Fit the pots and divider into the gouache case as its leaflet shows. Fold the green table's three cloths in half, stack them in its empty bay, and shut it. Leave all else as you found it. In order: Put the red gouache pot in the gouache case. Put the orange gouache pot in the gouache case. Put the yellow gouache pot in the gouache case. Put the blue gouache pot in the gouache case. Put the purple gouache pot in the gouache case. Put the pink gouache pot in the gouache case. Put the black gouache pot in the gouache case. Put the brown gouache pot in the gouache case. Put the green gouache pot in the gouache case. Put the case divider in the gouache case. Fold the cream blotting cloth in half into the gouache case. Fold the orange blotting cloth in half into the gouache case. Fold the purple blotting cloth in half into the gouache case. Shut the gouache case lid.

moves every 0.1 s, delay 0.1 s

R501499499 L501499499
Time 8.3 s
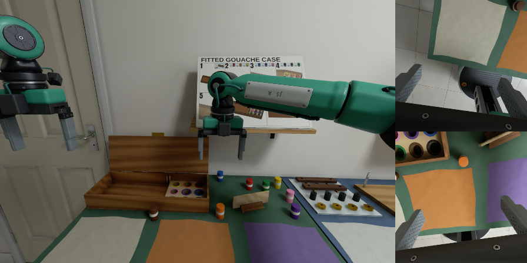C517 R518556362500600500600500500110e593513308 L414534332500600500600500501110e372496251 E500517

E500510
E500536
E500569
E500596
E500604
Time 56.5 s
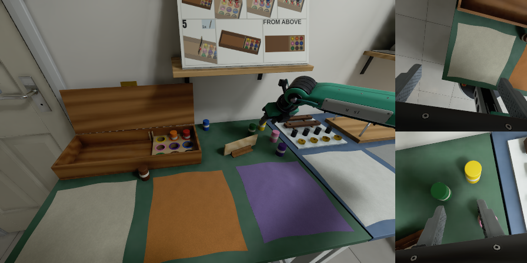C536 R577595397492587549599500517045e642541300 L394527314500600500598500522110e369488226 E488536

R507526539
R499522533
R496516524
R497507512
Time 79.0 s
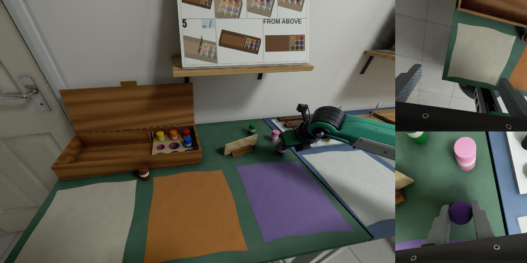C536 R584607370492587549599500516030e655556278 L393527314500600500598500522110e369488226 E488536

R499479498
R498466497
R496460497
R485463499
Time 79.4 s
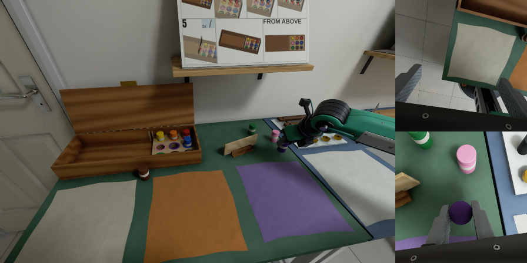C536 R584601369492587549599500516030e655555277 L393527314500600500598500522110e369488226 E488536

R472472503
R461482506
R457490507e479470535
R456494507
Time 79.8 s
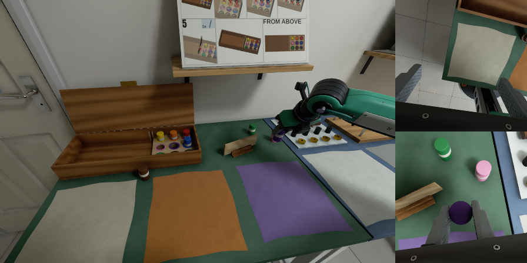C536 R576588370492587550599500516030e651548286 L393526314500600500598500522110e369488226 E488536

R456494505
R455496503
R454498501
R454499500e468478532
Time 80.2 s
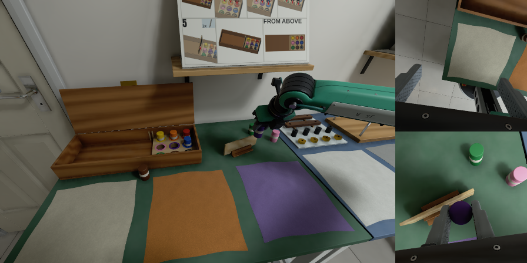C536 R555586373492587549599500516030e641537300 L394526314500600500598500522110e369488226 E488536

R455499500e465479531
R455499500e465481529
R455500499
R455499499
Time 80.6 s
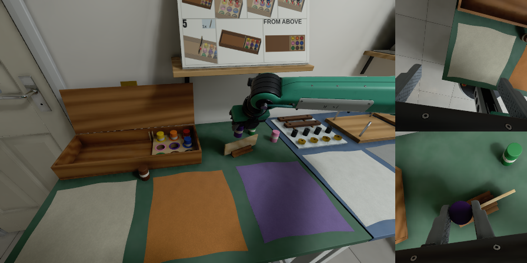C536 R537586373492587549599500516030e627528313 L394527314500600500598500522110e369488226 E488536

R455499499
R455499500
R455499500e457488521
R455499500
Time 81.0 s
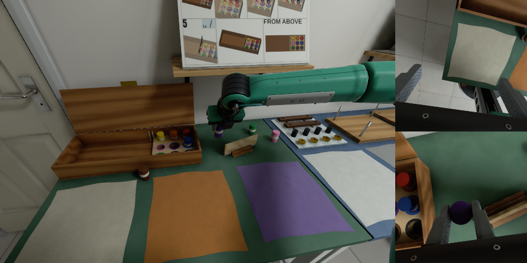C536 R518586374492587549599500516030e611524323 L394527314500600500598500522110e369488226 E488536

R455499499
R455499499
R456499500
R456500500
